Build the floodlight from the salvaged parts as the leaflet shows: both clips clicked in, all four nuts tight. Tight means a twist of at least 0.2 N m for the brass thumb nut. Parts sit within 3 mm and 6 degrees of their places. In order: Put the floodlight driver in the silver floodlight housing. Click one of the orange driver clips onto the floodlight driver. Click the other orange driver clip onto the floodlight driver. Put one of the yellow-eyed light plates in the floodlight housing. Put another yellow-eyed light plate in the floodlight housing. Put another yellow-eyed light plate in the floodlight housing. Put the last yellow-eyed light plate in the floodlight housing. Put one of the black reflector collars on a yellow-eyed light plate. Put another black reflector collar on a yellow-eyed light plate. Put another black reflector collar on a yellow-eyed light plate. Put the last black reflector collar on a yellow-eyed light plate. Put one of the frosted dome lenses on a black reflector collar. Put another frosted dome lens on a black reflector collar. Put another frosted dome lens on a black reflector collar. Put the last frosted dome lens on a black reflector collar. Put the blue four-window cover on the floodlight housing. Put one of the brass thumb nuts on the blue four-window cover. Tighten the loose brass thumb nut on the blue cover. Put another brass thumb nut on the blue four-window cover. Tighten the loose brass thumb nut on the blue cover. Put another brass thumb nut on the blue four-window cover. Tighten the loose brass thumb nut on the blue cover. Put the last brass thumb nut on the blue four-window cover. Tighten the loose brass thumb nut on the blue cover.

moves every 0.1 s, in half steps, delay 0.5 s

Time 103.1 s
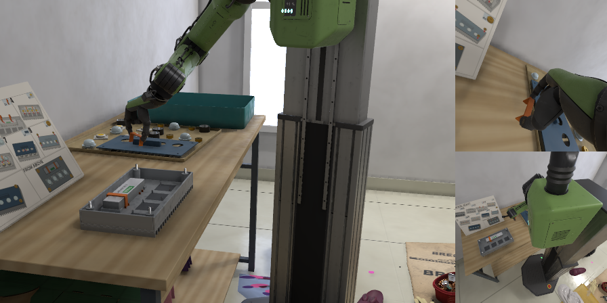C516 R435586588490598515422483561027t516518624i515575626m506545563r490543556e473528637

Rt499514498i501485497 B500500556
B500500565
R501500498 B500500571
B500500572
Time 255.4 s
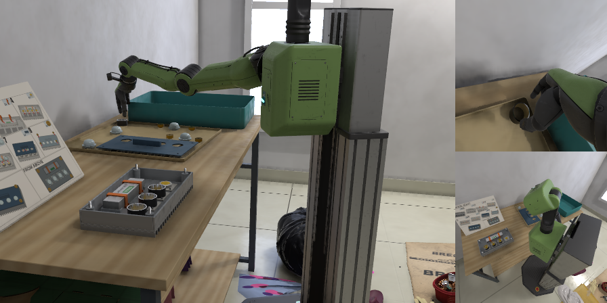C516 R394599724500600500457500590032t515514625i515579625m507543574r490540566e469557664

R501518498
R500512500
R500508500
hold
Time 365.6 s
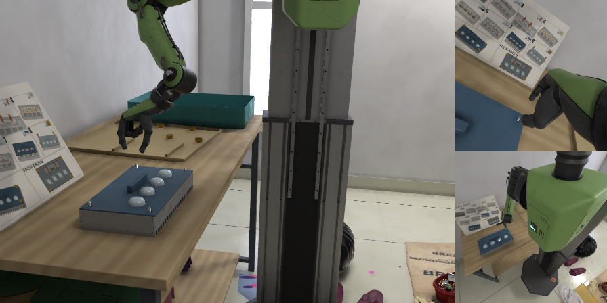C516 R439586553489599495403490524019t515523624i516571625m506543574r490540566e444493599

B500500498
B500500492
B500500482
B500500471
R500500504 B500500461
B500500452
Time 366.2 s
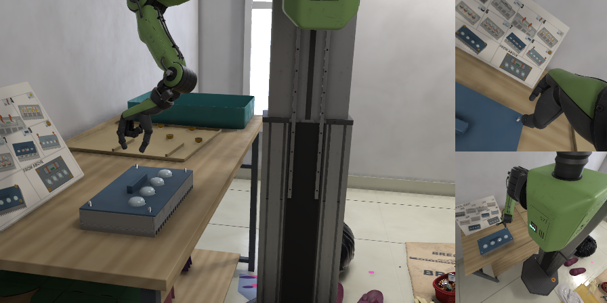C516 R439586553489599495403490524019t515523624i516571625m506543574r490540566e444493599

B500500445
B500500438
B500500432
B500500427
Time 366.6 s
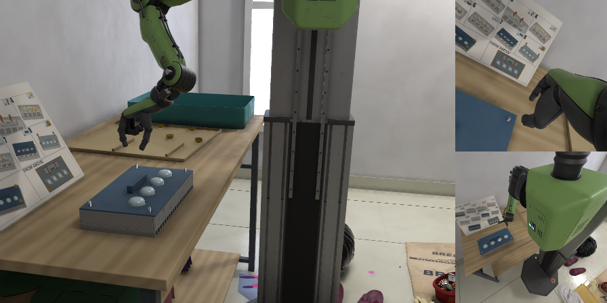C516 R438586563488599496406490531019t515523624i516571625m506543574r490540566e446492608

B500500423
R502500501 B500500420
B500500419
B500500419
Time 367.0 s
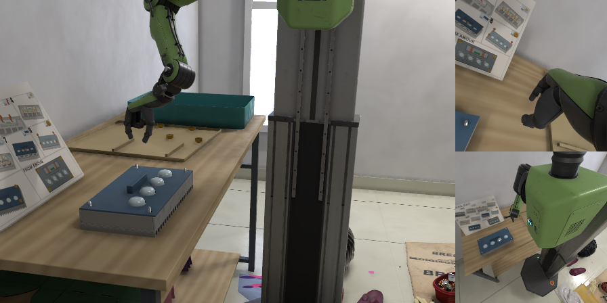C516 R438586585488599498413490548019t515523624i516571625m506543574r490540566e454492628

B500500420
B500500422
B500500425
B500500430
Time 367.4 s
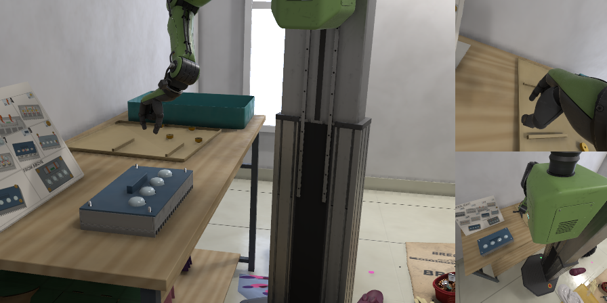C516 R444586614488599501426490567019t515523624i516571625m506543574r490540566e469492651

B500500436
B500500443
B500500451
R498500499 B500500459
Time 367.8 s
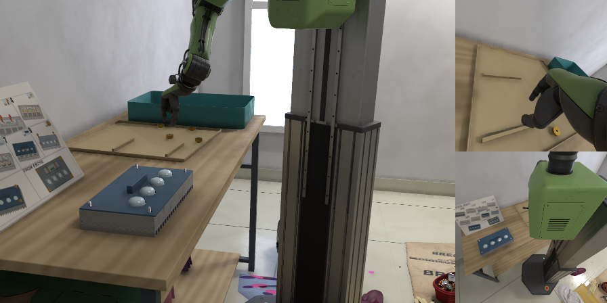C516 R456586639489599504444490582019t515523624i516571625m506543574r490540566e490492669

B500500468
B500500478
R499500497 B500500488
hold
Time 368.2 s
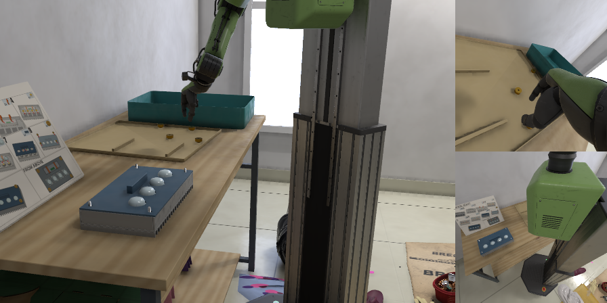C516 R469586656489599506459490591019t515523624i516571625m506543574r490540566e508492680

hold
hold
R500520500497500496500 B500500500
R502540501495500493500
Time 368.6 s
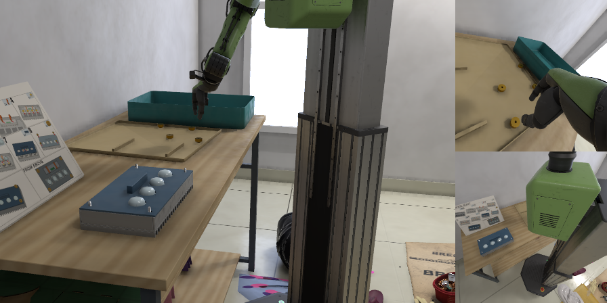C516 R475586662490599507466490594019t515523624i516571625m506543574r490540566e515492683

R502546501495500493500
R500544500495500493500
R497536501496498495500
R497526501496496495500
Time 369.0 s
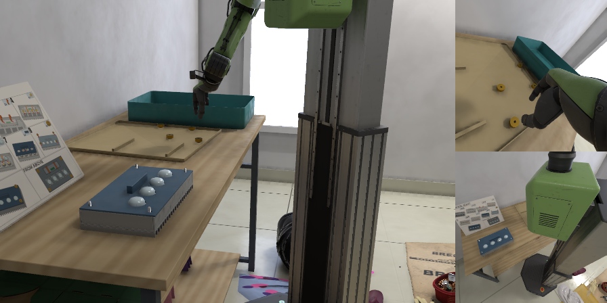C516 R475588662491599506466491594019t515523624i516571625m506543574r490540566e517494683

R500514500
hold
R500500500
hold
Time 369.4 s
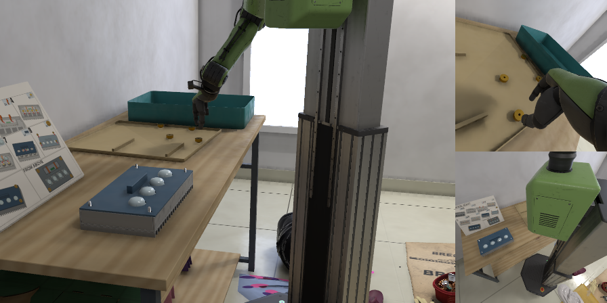C516 R476597662496600503465496594019t515523624i516571625m506543574r490540566e524503679

hold
hold
R500514500501502498500
R500528500499506497500
R500532500499508497500
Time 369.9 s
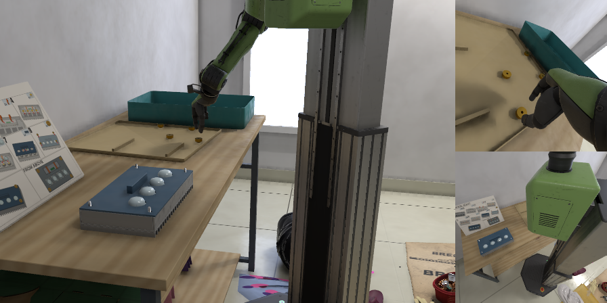C516 R475599662497600502464497593019t515523624i516571625m506543574r490540566e525504679

R500528500499506497500
R500522500498504499500
R500516500498502499500
R500512500498502499500
R500508500
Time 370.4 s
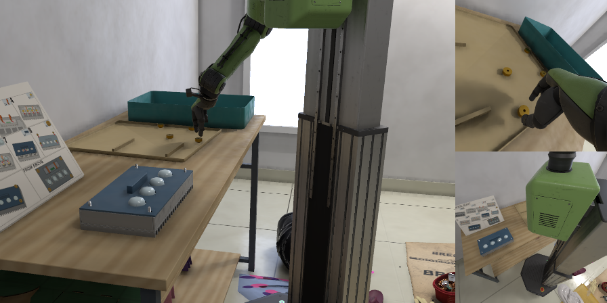C516 R475604663499600501467498595019t515523624i516571625m506543574r490540566e528510676

R500504500
hold
hold
Rt500504500i499497500
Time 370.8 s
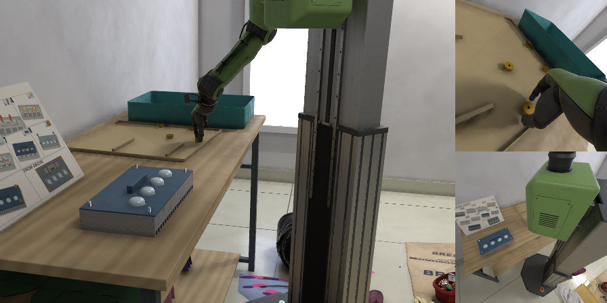C516 R475608662500600500470500595019t515523624i516571625m506543574r490540566e530514673

Ri499496500
Rt500504500i500496500
Rt500504500i500495500
Rt500504500i500495500m500501501
Rt500504500i500498500
Rt500502499i500497499m500501500
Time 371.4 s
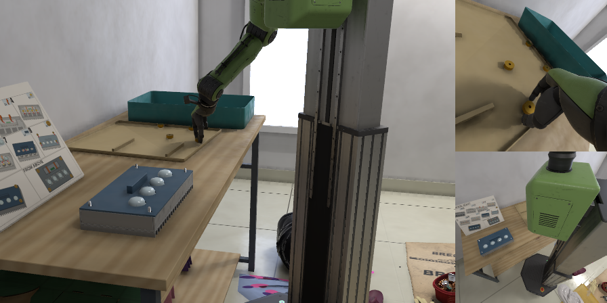C516 R475608663500600500470500595017t515524624i515570625m506543574r490540566e530514673

Rt500506498i501492498m500500497r500500498
R500498500t500507498i501491498r500500497
R500482500502500501500t500508498m500500497r500500497
R499464497503498504500t501509498i501492498m500500497r500500497
R490454492504494505500m500500497r500500497
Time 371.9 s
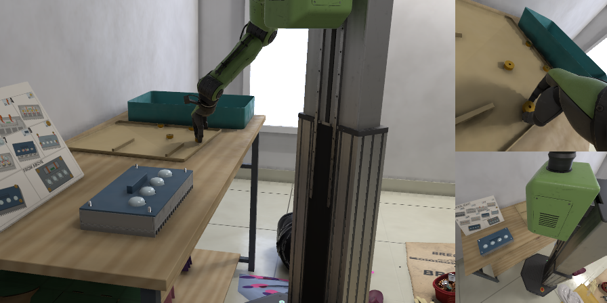C516 R475608662500600500470500595012t515528625i515567626m506544574r490540566e530514673

R479452484505490503500m500500497r500500497
R460456469503480502500
R443464455501472498500m500500497r500501497
R434474450501470498500
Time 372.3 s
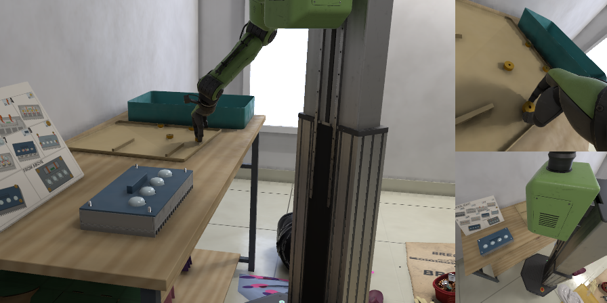C516 R475606663499600501470499595011t515528624i515565625m506544571r490540563e528511675

R434480450501470498500m500500497r500501498
R434482450499468497500
R434482450498468499500m500501498r500501499
R436482451500470500500
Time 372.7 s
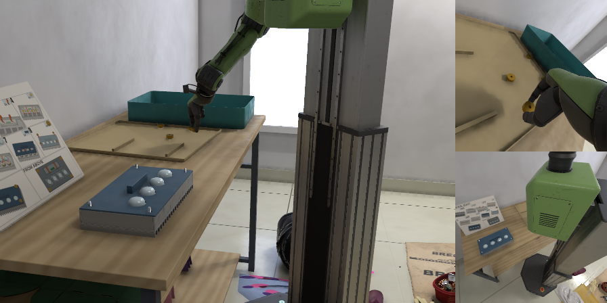C516 R469596658497600503459496591011t515528624i515565625m506544568r490540559e522508677

R441484454500472500500
R448484458500474500500
R456484464501476503500
R462486470501480503500
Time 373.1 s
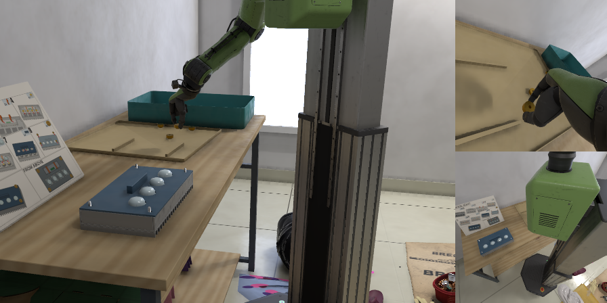C516 R455592646498600503439497579011t515528624i515565625m506544564r490541557e517513674

R469490474501484503500
R476492477502486501500
R482492483502490501500
R489496491499496502500
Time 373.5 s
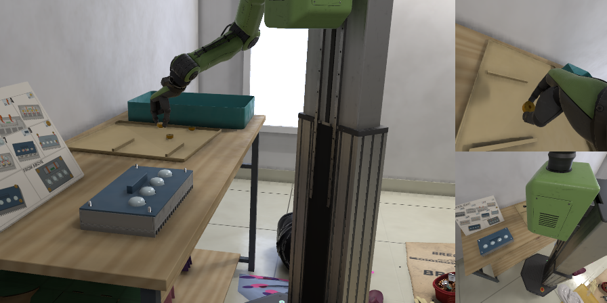C516 R443588637498600503424496565011t515528624i515565625m506545563r490542556e513519669

hold
hold
R503498499
hold
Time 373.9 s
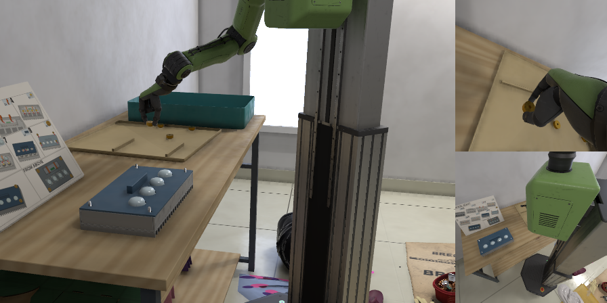C516 R436586631497600504417495555011t515528624i515565625m506545563r490542556e511522667

hold
R500500500 B500500504
B500500512
B500500521
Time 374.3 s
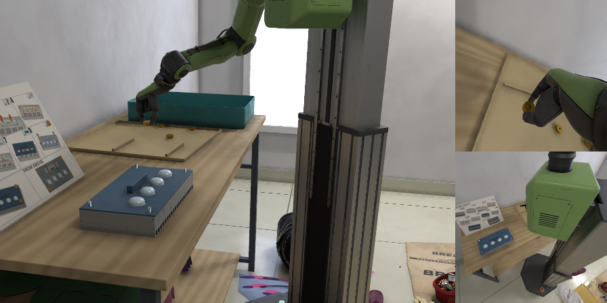C516 R436586631496600503416495555011t515528624i515565625m506545563r490542556e511522667

B500500529
R499500497 B500500537
R499500497500498500500 B500500545
B500500552
